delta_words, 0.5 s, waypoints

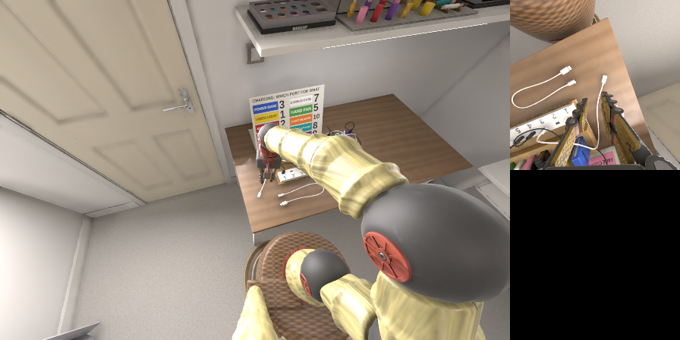R 56 681 361, 2 100 0, -100 2 9, 27. Base. Camera 814, 0 86 51, 100 0 0

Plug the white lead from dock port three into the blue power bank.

R left 30 down 35 near 17 cw 17 B500500500
